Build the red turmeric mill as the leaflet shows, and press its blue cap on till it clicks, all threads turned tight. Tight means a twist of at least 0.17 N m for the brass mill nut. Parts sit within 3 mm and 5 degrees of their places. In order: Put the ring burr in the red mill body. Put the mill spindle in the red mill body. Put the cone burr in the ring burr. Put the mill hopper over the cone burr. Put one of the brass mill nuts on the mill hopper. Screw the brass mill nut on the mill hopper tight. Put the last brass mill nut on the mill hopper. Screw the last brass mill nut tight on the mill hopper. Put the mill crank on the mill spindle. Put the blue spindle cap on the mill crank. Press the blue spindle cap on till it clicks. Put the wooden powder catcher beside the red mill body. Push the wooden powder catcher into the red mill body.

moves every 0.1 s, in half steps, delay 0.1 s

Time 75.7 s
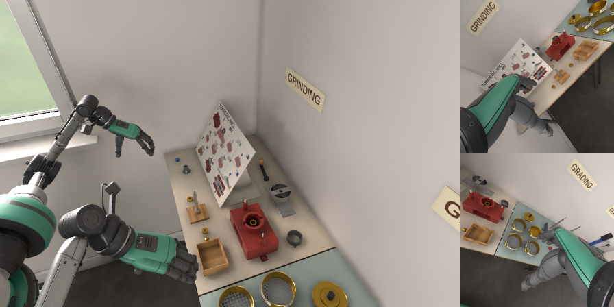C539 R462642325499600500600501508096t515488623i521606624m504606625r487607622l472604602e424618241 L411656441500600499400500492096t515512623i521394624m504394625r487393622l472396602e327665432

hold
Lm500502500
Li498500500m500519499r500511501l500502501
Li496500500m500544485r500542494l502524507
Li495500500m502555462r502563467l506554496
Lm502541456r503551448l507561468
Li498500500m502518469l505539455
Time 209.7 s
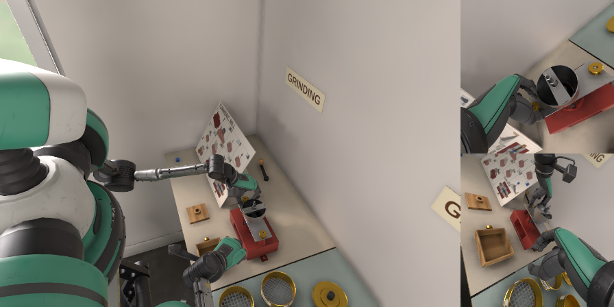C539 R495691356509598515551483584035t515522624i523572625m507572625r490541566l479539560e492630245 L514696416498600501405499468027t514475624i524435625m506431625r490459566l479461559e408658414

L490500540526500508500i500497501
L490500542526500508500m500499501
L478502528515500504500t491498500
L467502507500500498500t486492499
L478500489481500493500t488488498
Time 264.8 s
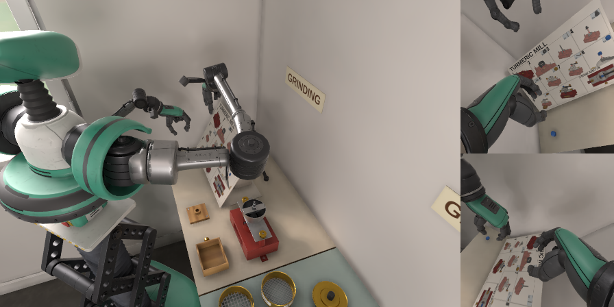C539 R478634483499600509480491598041t515518624i523575625m507575625r490541566l479539560e510609378 L444668492511599506411512455035t515478624i524428625m506428625r490460566l478461560e344662462

R500544500e503558508 L500542500e503548506
R500546500498500500500e503558508 L500544500e503550506
R500544500e503558508 L500546500498500500500e503550504
R500544500e503558506 L500546500e503550504
R500542500e503556506 L500540500e505548505
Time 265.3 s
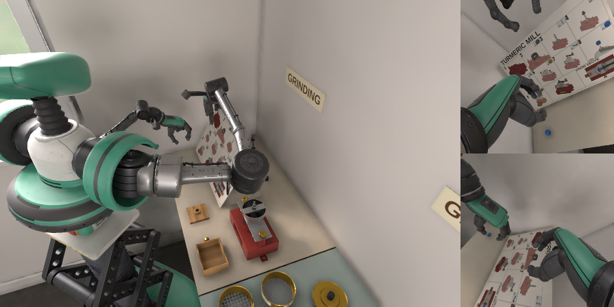C539 R478647483499600508480492598041t515518624i523575625m507575625r490541566l479539560e511627380 L444682492511599505411512455035t515478624i524428625m506428625r490460566l478461560e345678463

R500542500e503556506 L500540500e503550506
R500544500e505556505 L500544500e503550506
R500544500e505558505 L500544500e503550506
R500544500e505558507 L500544500e503550506
R498540500e505556507 L500540500e505550507
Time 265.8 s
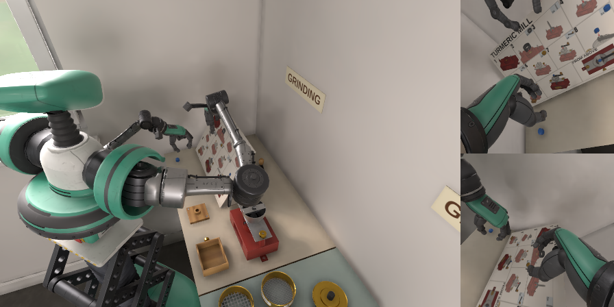C539 R478658483499600508480492598041t515518624i523575625m507575625r490541566l479539560e512639381 L444692492511599505411512455035t515478624i524428625m506428625r490460566l478461560e345688464

R498544500e505560507 L500544500e503552506
R500540500e505560507 L500540500e505552505
R500534498e504558510 L500532500e507550509
R500520498e504552512 L498520500502500500500e510542511
R498508498502500500500e502534510 L498508500e505524507
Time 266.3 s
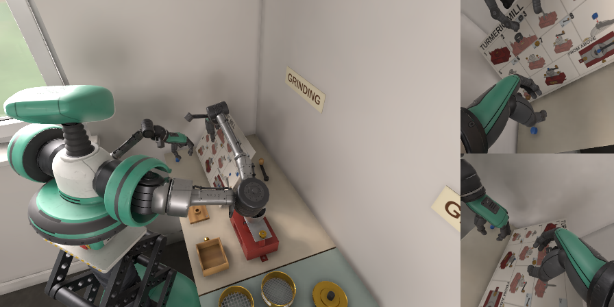C539 R478669483499600508480492598041t515518624i523575625m507575625r490541566l479539560e513656384 L444703492511599505411512455035t515478624i524428625m506428625r490460566l478461560e347703466

R498498498e499514504
L500498498
hold
hold
hold
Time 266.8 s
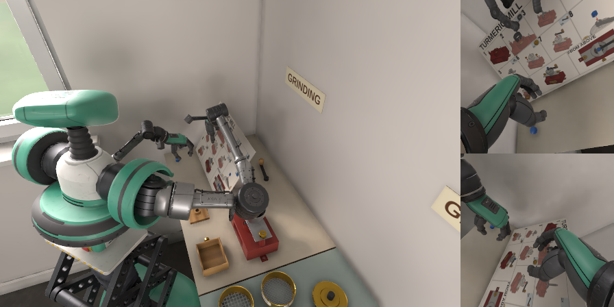C539 R478668483499600509480491598041t515518624i523575625m507575625r490541566l479539560e513658384 L444702492511599506411513455035t515478624i524428625m506428625r490460566l478461560e347704467

R514486500498502500500 L493504483494500501500
R528468498 L485502466490500504500
R538456496498504500500 L479500455494500501500
R542456496498506500500 L479498453502500500500
R544454495498506500500 L477500453506500499500
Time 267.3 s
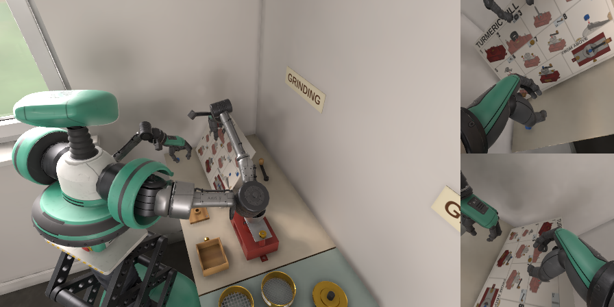C539 R484662482499600508482492598041t515518624i523575625m507575625r490541566l479539560e513655385 L441703485511599502411510455035t515478624i524428625m506428625r490460566l478461560e345706464

R542454496498506500500 L477500459506500499500
R542456496498506498500 L484502474
R540456498
R538458498500504500500
R534464497500502500500
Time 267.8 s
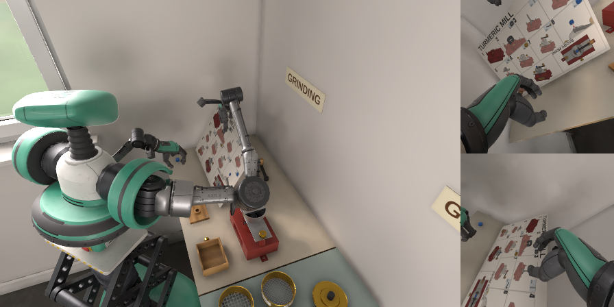C539 R494652481499600507486493599041t515518624i523575625m507575625r490541566l479539560e513652387 L437703478511599506412513455035t515478624i524428625m506428625r490460566l478461560e342707462

R520480497
R506492499
hold
hold
hold
hold
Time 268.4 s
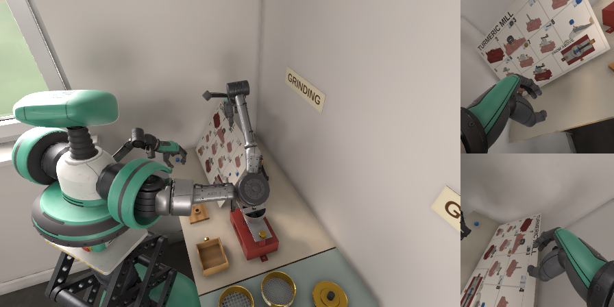C539 R498647481499600507487493599041t515518624i523575625m507575625r490541566l479539560e513650388 L438703478511599506412512455035t515478624i524428625m506428625r490460566l478461560e342707462

B500500501
B496498511
B489493528
B482487546
B477484558
B475483563
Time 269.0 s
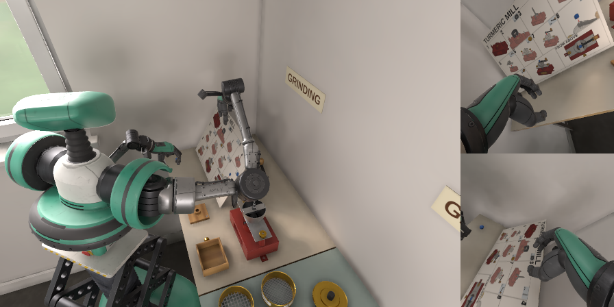C539 R490647486499600506478494597041t515518624i523575625m507575625r490541566l479539560e514650393 L430703477510599506416512447035t515478624i524428625m506428625r490460566l478461560e338707454

B477484560
B482487549
B488492531
hold
hold
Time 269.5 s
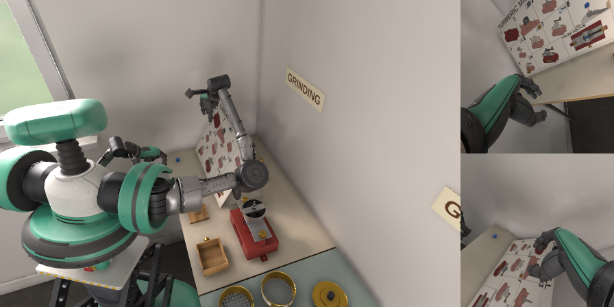C539 R475647490498600506463493592041t515518624i523575625m507575625r490541566l479539560e514650404 L418703472509599508426512434035t515478624i524428625m506428625r490460566l478461560e329707432

hold
hold
hold
hold
R500494498 L500496498
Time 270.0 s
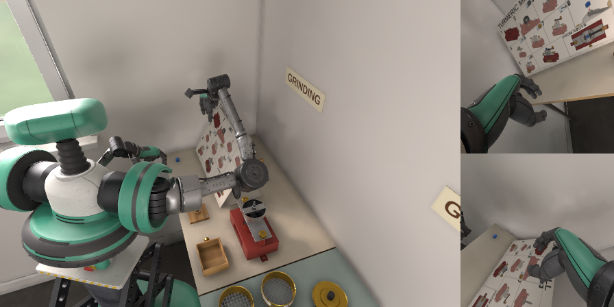C539 R475647490498600506463493593041t515518624i523575625m507575625r490541566l479539560e514650404 L418703472509599508426512434035t515478624i524428625m506428625r490460566l478461560e329707432

R500480498e493496507 L500482500e499484496
R498462498502500500500e485486510 L500462500502500500500e499462492
R497446496e481472509 L500446500e498446490
R499446496e481466511 L499446496e499444492
R500450500e481466511 L500450498e501448492
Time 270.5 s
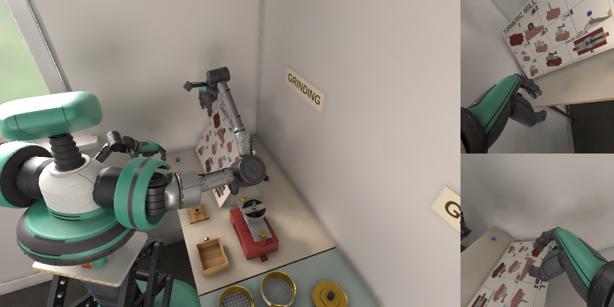C539 R475638489498600507463492593041t515518624i523575625m507575625r490541566l479539560e511647405 L418694472509599509426513434035t515478624i524428625m506428625r490460566l478461560e329701431

R501462504e483468507 L500462502498500500500e496452488
R501482504498500500500e486480504 L498480502e494462487
R500496502e490496504
R500504502 L500502500
hold
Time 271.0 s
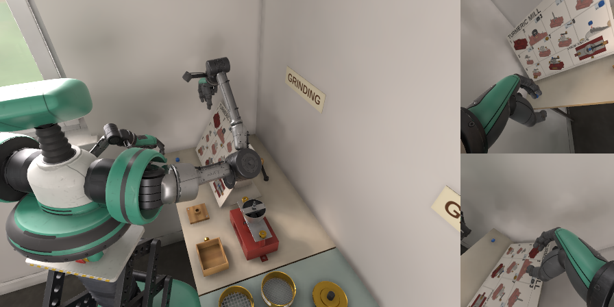C539 R475633490497600506463493593041t515518624i523575625m507575625r490541566l479539560e507642407 L417688472509599508426512434035t515478624i524428625m506428625r490460566l478461560e328690429

hold
hold
R527508502498504498500
R556522506498506498500
R578534508498508500500
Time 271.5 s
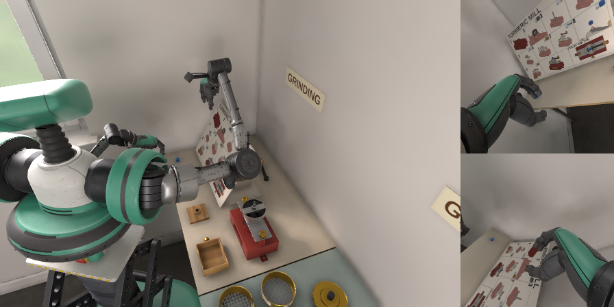C539 R479634490498600505464494593041t515518624i523575625m507575625r490541566l479539560e508642407 L417688472509599508426513434035t515478624i524428625m506428625r490460566l478461560e329690429

R586540509500508500500
R586540509500508500500
R582540508500508500500
R580540510500512498500
R585542513498516498500
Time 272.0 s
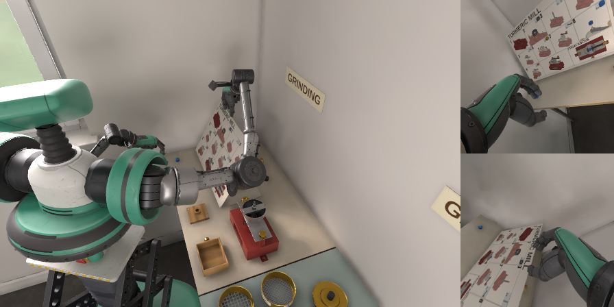C539 R502645493498600505472495596041t515518624i523575625m507575625r490541566l479539560e511644399 L418688472509599508426513434035t515478624i524428625m506428625r490460566l478461560e329690429

R583542513496518499500
R577544514496518499500
R577550514495514497500
R581558514495510497500
R575560511
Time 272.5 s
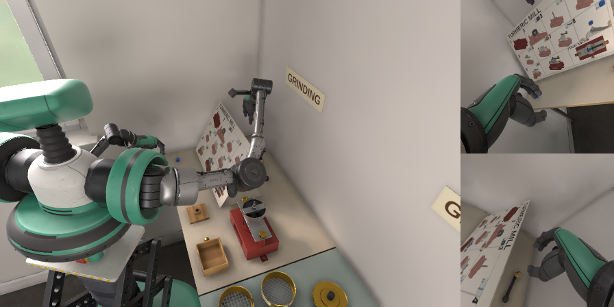C539 R522658497500600501485499599041t515518624i523575625m507575625r490541566l479539560e510645400 L418688472509599508426513434035t515478624i524428625m506428625r490460566l478461560e329690429

R564562508
R552578506
R541598506500500500500
R527614504
R516618502
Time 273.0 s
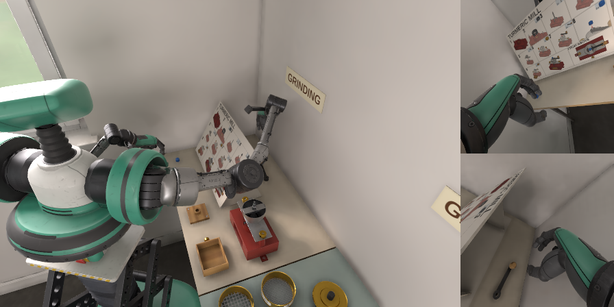C539 R535677498500600500485500599041t515518624i523575625m507575625r490541566l479539560e509648401 L418688472509599508426513434035t515478624i524428625m506428625r490460566l478461560e329690429

R506620501500500498500
R502616500
R498600500
R498578500
R500544500
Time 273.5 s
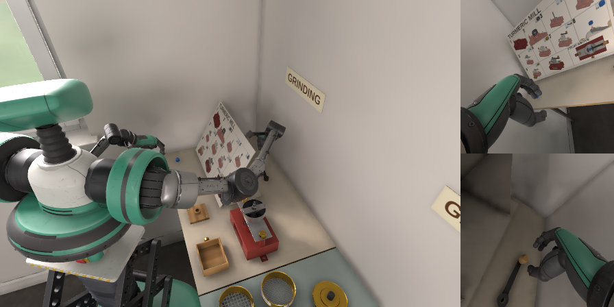C539 R536707498500600500485500599041t515518624i523575625m507575625r490541566l479539560e504658401 L418688472509599508426512434035t515478624i524428625m506428625r490460566l478461560e329690429

hold
hold
hold
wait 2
R500498502
hold
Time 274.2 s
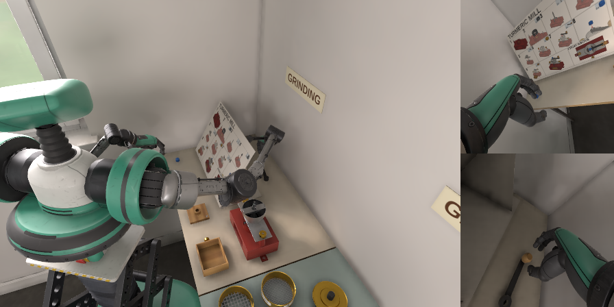C539 R536709498500600500485500599041t515518624i523575625m507575625r490541566l479539560e504659401 L418688472509599508426512434035t515478624i524428625m506428625r490460566l478461560e329690429

R498498500
hold
hold
hold
R498516500
R494534501t500503500i500498500m500498500
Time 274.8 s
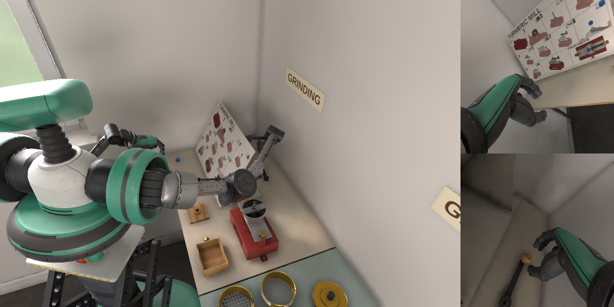C539 R536709498500600500485500599041t515518624i523575625m507575625r490541566l479539560e504659401 L418688472509599508426512434035t515478624i524428625m506428625r490460566l478461560e329690429

R494544501t500504500i500499500m499499500
R498538500t501511498i500496499m499495499r500500498l500500498
R500524500500498500500t500501500i500499500m500499500r499500500l500500499
Rt500507499i500496500m500496499r500500499l500500499
Rt499495501i500500501m500501501r500500501l500500501
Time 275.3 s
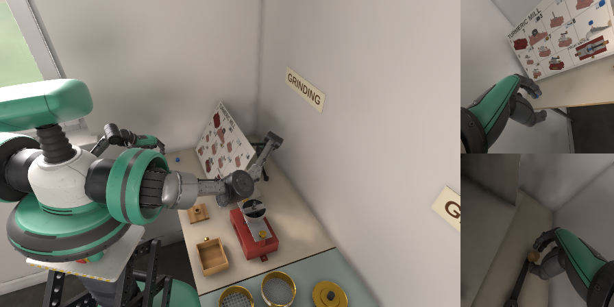C539 R535717498500600500485500599031t516526623i523572625m506572624r490540565l479539559e502661402 L418688472509599508426512434035t515478624i524428625m506428625r490460566l478461560e329690429

Rt500499501i500499501m500499501
Rt500503501i500495500m500494501
Rt500510500i500489500m500489500
Rt500505499i500496499m500497499
Rt501513496i499493498m500495497r500500498l500501498
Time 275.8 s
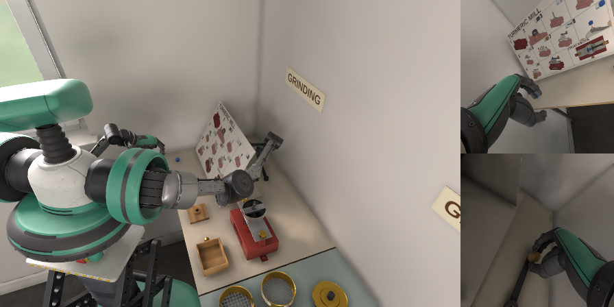C539 R535717499500600500484500599023t515528625i524566626m506566626r490540566l479539560e502661403 L418688472509599508426512434035t515478624i524428625m506428625r490460566l478461560e329690429

Rt502520493i499491497m500492496r500500497l501500497
Rt502521493i499489497m500490496l501500497
R500488500t502519494r500500497l501501497e507492495
R500476498t502519494r500500497l501500498
R500468498m499491497l500500498
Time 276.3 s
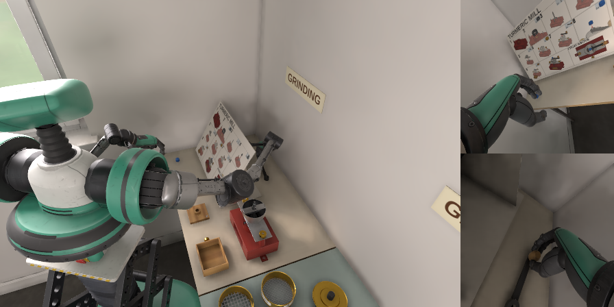C539 R535717499500600500484500599018t515531624i524564625m507564624r490540562l479539556e502661402 L418688472509599508426512434035t515478624i524428625m506428625r490460566l478461560e329690429

R500470498t502520493r500500497l500500498
R500480500
Rr500501497l500501498
hold
hold
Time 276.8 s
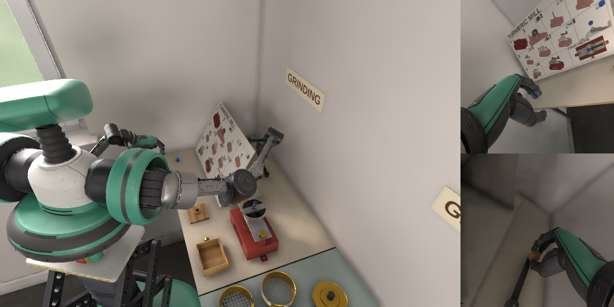C539 R535711498500600500484500599017t515532624i524564625m506564624r491541558l479540553e504659401 L418688472509599508426512434035t515478624i524428625m506428625r490460566l478461560e329690429

R510496470500496500500i498489497r499501499l500501499
R519494440500492500500
R530494418500488500500
R530494416500488502500r500501499
R530494416500488502500
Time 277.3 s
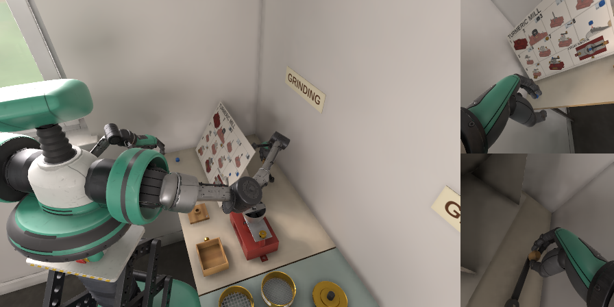C539 R539710487501600500479500598017t515532624i524564625m506564624r490542557l478541552e508659392 L418688472509599508426512434035t515478624i524428625m506428625r490460566l478461560e329690429

R530494416498488500500
R529492415498488500500
R528492417498490502500
R525490425500492502500
R519480438500498500500
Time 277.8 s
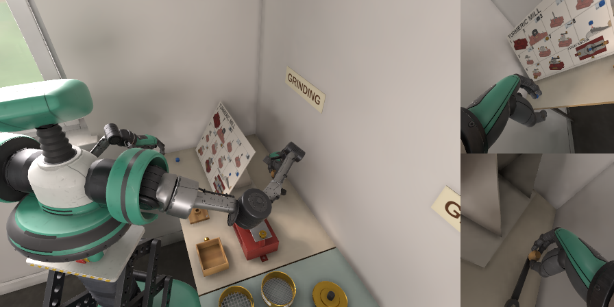C539 R547709466500600500469500595017t515532624i524564625m506564624r490542556l478541551e513656375 L418688472509599508426512434035t515478624i524428625m506428625r490460566l478461560e329690429

R505452465498506500500e515450455
R491422491498514500500
R480398515500518500500
R473392524500520500500
R474392528498520500500
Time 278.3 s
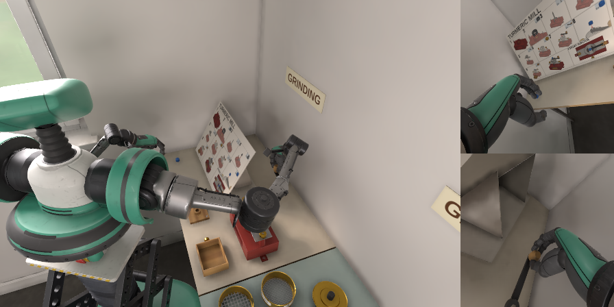C539 R546692462500600500478500597017t515532624i524564625m506564624r490542556l478541551e516643365 L418688472509599508426513434035t515478624i524428625m506428625r490460566l478461560e329690429

R474398530498518500500
R475396532500522500500
R471394535500526500500
R467392537500532500500
R466394542500538500500
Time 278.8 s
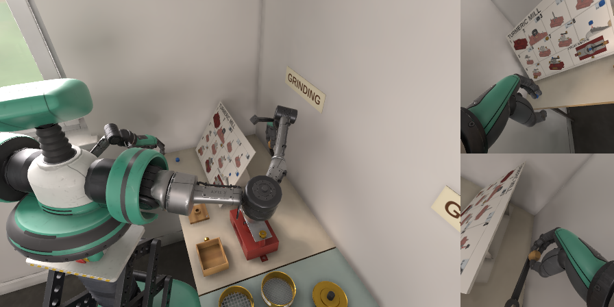C539 R538663471500600499501501600017t515532624i524564625m506564624r490542556l478541551e518636370 L418688472509599509426512434035t515478624i524428625m506428625r490460566l478461560e329690429

R468404541500548500500
R468418539500556502500
R467432535500560502500i497488496m500492497
R464442532500562500500
R457450525500560500500
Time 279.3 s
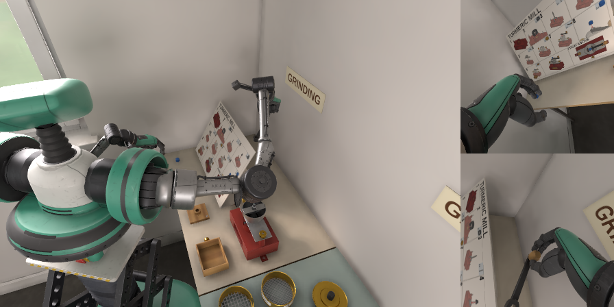C539 R530643480499600499547501588017t515532624i523564625m506564624r490542556l478541551e516639387 L418688472509599509426512434035t515478624i524428625m506428625r490460566l478461560e329690429

R450456520502556500500
R443458513502546500500
R444462507500536500500
R464474502500522502500
hold
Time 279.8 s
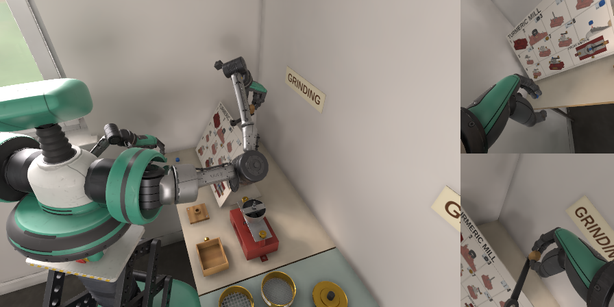C539 R517634483499600501576501565017t515532624i523564625m506564624r490542556l478541551e511638401 L417688472509599508426512434035t515478624i524428625m506428625r490460566l478461560e329690429

hold
hold
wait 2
R498500500
hold
hold
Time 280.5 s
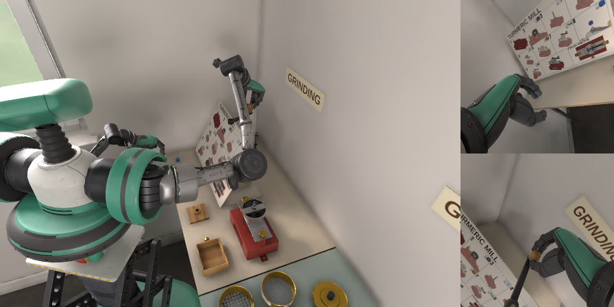C539 R517634483498600500576501565017t515532624i523564625m506564624r490542556l478541551e511638401 L418688472509599508426512434035t515478624i524428625m506428625r490460566l478461560e329690429

R500500500
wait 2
R500494498 L500496498
R500482498e496492503 L500484498e500486500
R499468496e491482505 L500468500e500470498
R497452496e487468508 L500452500e499454496
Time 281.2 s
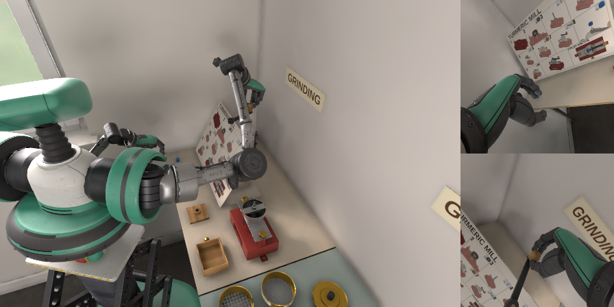C539 R517632483498600501576501565017t515532624i523564625m506564624r490542556l478541551e511637402 L418686472509599508426512434035t515478624i524428625m506428625r490460566l478461560e329690429

R497444496e485462510 L498446498e502448498
R500444500500500498500e485460510 L498446498e500448498
R500454502e489462506 L500452500e499450496
R500456502t501519494m500492498e490460504 L500454500e499452494
R500456500e490460502 L500456500e497452494
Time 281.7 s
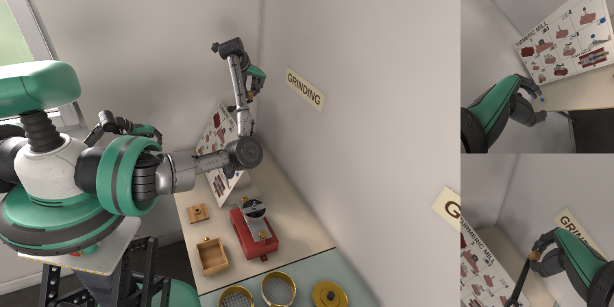C539 R517619483499600500576501565017t515532624i523564625m506564624r490542556l478541551e508628404 L417673472509599508426513434035t515478624i524428625m506428625r490460566l478461560e329677429

R500456500e490460502 L500458500e497452494
R500458500e490462502 L500458500e497452494
R498458500e490462504 L500458500e497452494
R498458500e490462504 L500458500e497452494
R500458500e491462505 L500460500e495452495
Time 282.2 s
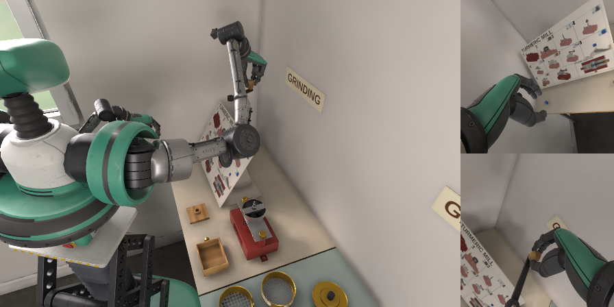C539 R517607483499600501576500565018t514531624i523564625m506564625r490542556l478541551e505618405 L418662472509599509426513434035t515478624i524428625m506428625r490460566l478461560e329665427

R500464502e488466504 L500464500e495454493
R500476502e490476504 L500476500e493462491
Re492492503
hold
hold
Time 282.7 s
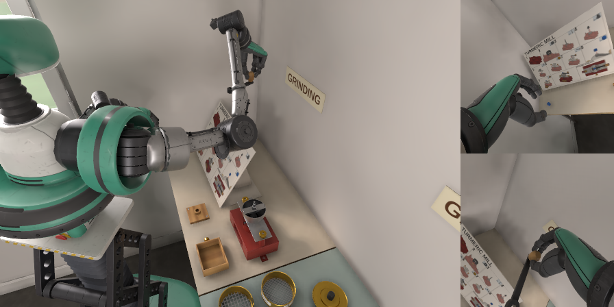C539 R517602483499600500576501565018t514531624i523564625m506564625r490542556l478541551e503611406 L417656472509599508426512434035t515478624i524428625m506428625r490460566l478461560e328655426

L500496500
hold
hold
B500500497
B500500489
B500500476
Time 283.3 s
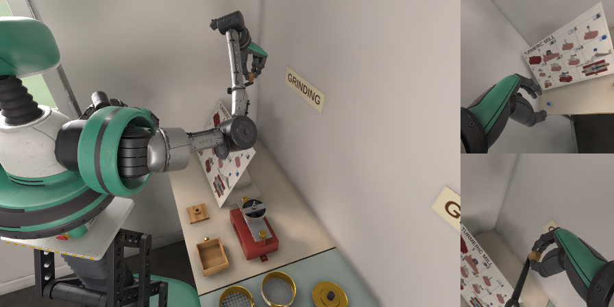C539 R518602483499600500576500565018t514531624i523564625m506564625r490542556l478541551e503611405 L418656472509599508426512434035t515478624i524428625m506428625r490460566l478461560e328655426

B500500464
B501500453
B501500443
B500500434
B500500426
